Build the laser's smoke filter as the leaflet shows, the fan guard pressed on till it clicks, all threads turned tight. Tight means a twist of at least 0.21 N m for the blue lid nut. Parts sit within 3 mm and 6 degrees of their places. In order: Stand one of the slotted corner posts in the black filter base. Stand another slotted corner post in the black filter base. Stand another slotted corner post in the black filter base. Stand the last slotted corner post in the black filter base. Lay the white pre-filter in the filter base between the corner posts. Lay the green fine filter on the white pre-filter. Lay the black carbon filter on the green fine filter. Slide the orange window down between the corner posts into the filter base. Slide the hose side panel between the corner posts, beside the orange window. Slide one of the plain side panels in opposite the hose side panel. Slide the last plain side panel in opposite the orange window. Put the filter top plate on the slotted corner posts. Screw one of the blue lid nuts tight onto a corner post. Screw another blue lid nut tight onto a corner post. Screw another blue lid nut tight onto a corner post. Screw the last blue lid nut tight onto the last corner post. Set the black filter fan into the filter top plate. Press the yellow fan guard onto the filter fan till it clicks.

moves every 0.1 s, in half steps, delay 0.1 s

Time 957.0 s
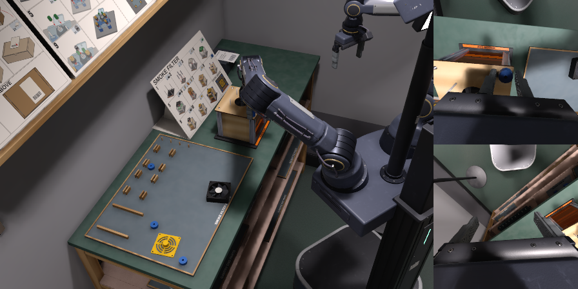C544 R610758616500600500414500449110e682690587 L518797591500600500480500402036e522711517

L501498497500388500500
L502498499500388500500e517484507
L504498498500386500500
L502498499500386500500
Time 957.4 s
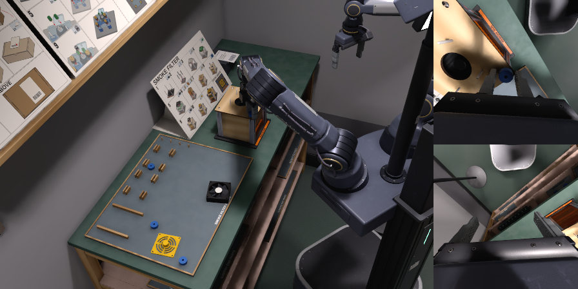C544 R610759616500600500414500449110e682690587 L518797591501600500558500419036e526708519

L502498499501386502500e516486509
L502498499500396500500
L504498498500434500500
L502498499500476500500
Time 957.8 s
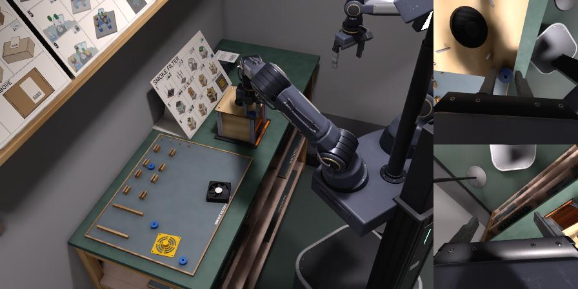C544 R610758616500600500414500449110e682690587 L518797591500600500597500474036e529705520

L502498499500496500500
L501498497500500500464
hold
hold
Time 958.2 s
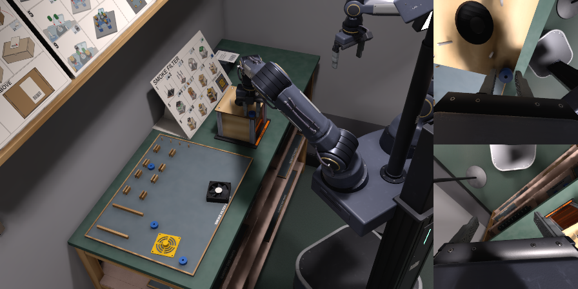C544 R610758616500600500414500449110e682690587 L518797591500600500597500476036e529705520

hold
hold
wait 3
L502500499500546500500
L502500499500592500500e483514493
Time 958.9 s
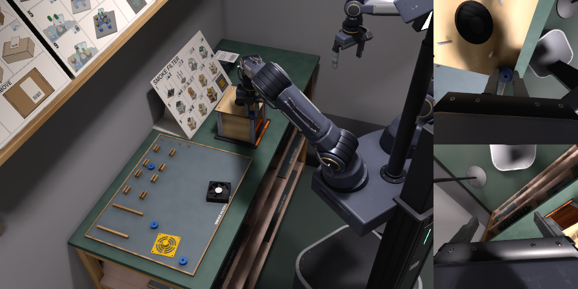C544 R610758616500600500414500449110e682690587 L518797591500600500596500473025e529705520

L502500499500610500500
L502500499500612500500
L502500499500614500500e479520491
L502500499500612500500
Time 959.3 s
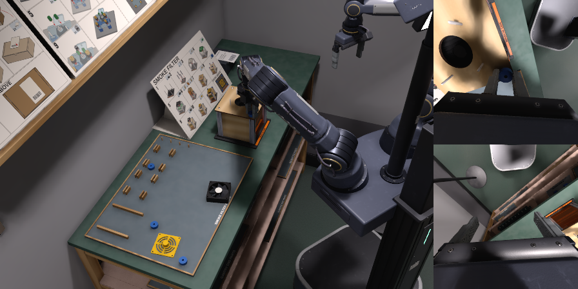C544 R610758616500600500414500449110e682690587 L518797591500600500548500412025e525709519

L502500499500616500500
L502500499502614499500e477522492
L502500499502614499500
L504500498502612499500e476524490
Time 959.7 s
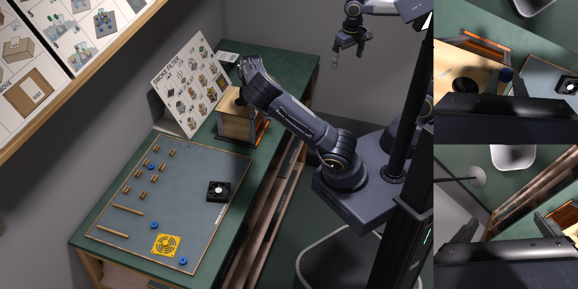C544 R610758616500600500414500449110e682690587 L518797591500600500459500409025e521713517

L504500498500612500500
L504500498502614499500e477528492
L504500498502616499500
L502500499502616499500e476530493
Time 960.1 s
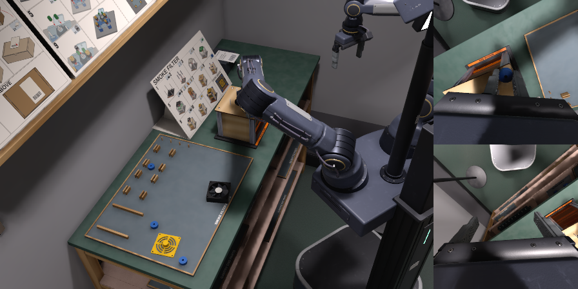C544 R610759616500600500414500449110e682690587 L518797591500600500409500458025e517718515

L501500497502614499500
L501500497502614499500e477532494
L501500497500614500500
L501500497500614500500e478536496
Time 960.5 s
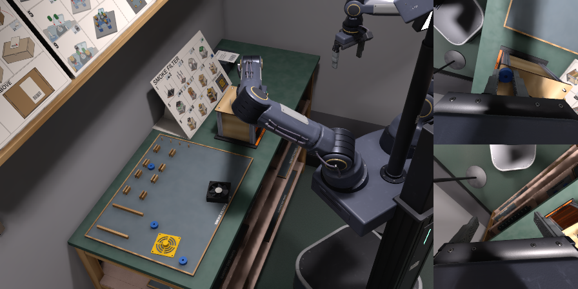C544 R610758616500600500414500449110e682690587 L518797591500600500408500538025e512724514

L501500497500614500500
L501500497500614500500e478538498
L501500497500612500500
L501500497500612500500
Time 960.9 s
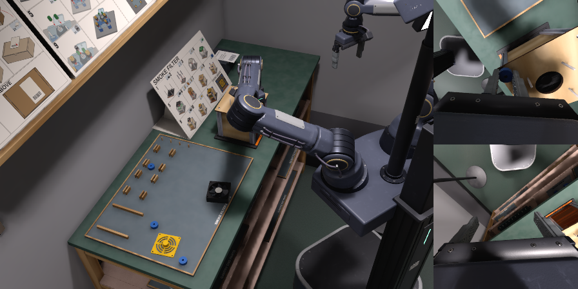C544 R610758616500600500414500449110e682690587 L518797591500600500466500594025e508731513

L501500497500612500500e483534502
L502500499500616500500
L502500499500614500500e484536504
L502500499500614500500
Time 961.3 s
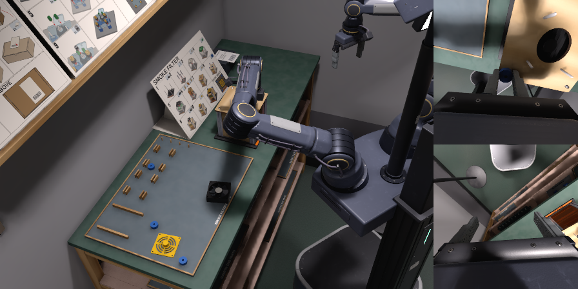C544 R610758616500600500414500448110e682690587 L518797591500600500545500589025e505737513

L502500499500614500500e488534507
L502500499500606500511
L502500499500568500500
L502500499500526500500
